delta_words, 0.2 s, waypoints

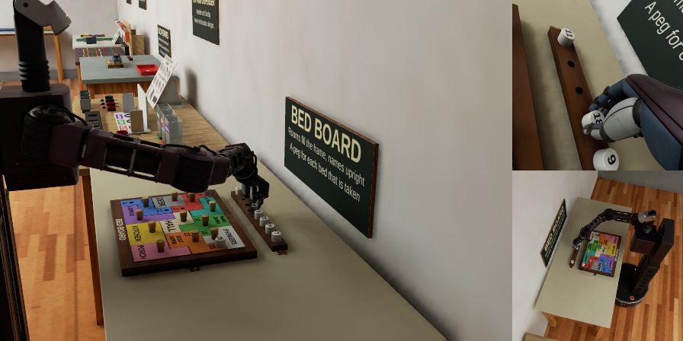R -12 605 1499, -1 100 0, 52 0 86, 17, tips 12 29 106, 19 57 106, 2 59 106, -8 33 56, -18 33 50. Base. Camera 641, 0 32 95, 100 0 0

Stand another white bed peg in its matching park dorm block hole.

R right 1 up 8 close 15t499514496i499493498m501493498r501500500l500500500 B500500500
